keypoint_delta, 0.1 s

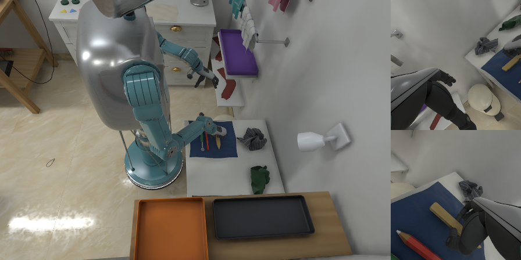R 213 1062 579, 0 100 0, 100 0 6, 9, tips 17 30 106, 18 63 108, 7 45 64. L 129 886 824, 0 100 0, -100 0 -7, 96, tips 15 12 123, 21 -106 124, 4 -106 125. Base. Camera 1079, 7 86 51, 100 -8 0

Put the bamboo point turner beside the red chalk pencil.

R497507501505499500496499499t500501499i501496499m500500500 L500500500m500500500 B500500500
